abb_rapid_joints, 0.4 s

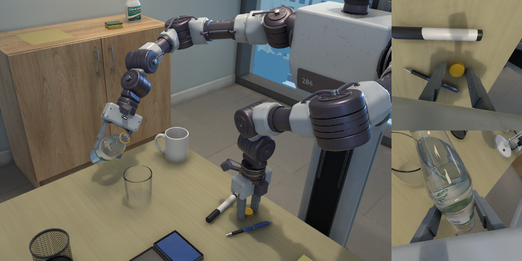R joints 59 71 -71 96 -34 -9 -147, 609 -390 842, 66 24 -71, 73 -41 54, 61. L joints 87 2 -114 103 -67 -8 97, 398 -12 745, 0 0 -100, -100 5 0, 44. Torso joints 668. Camera 1041 454 1458, -59 -63 -50, -74 67 3
T_ROB_R: MoveAbsJ [58.7,70.9,-71.2,96.0,-34.5,-9.4,-146.6], vmax, fine, tool0;
T_ROB_R: g_MoveTo 61.2;
T_ROB_L: MoveAbsJ [87.3,1.8,-114.2,103.4,-67.0,-8.3,97.5], vmax, fine, tool0;
T_ROB_L: g_MoveTo 44.2;
Set_torso [668.1];

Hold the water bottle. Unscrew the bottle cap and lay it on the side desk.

T_ROB_R: MoveAbsJ [59.8,68.6,-73.2,100.7,-36.9,-24.6,-150.9], vmax, fine, tool0;
T_ROB_R: g_MoveTo 55.4;
T_ROB_L: MoveAbsJ [87.8,2.0,-113.8,104.3,-67.4,-8.0,98.2], vmax, fine, tool0;
